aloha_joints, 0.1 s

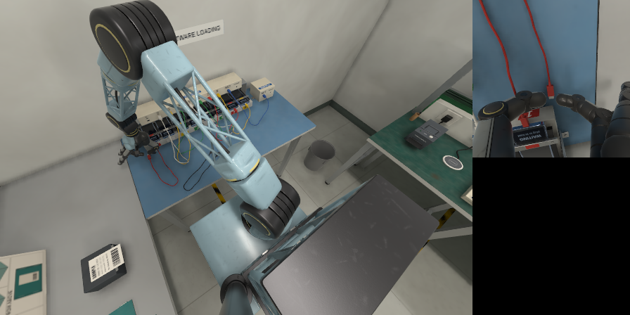R joints -16 43 8 100 -4 34 -49, 701 276 850, 2 8 -100, 28 96 8, 16, tips 0 -21 158, 30 124 157, 0 18 160, -30 124 158. Torso joints 493. Base. Camera -3 164 1630, 44 -31 -85, -57 -82 0
[-0.276, 0.757, 0.145, 1.746, -0.066, 0.594, -0.852, 0.10, 0.000, -0.021, 0.158, 0.030, 0.124, 0.157, 0.000, 0.018, 0.160, -0.030, 0.124, 0.158, 0.493, 0.000, 0.000, 0.000]

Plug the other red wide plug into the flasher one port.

[-0.284, 0.780, 0.143, 1.769, -0.073, 0.546, -0.849, 0.10, 0.000, -0.020, 0.158, 0.030, 0.125, 0.157, 0.000, 0.018, 0.160, -0.030, 0.125, 0.157, 0.493, 0.000, 0.000, 0.000]
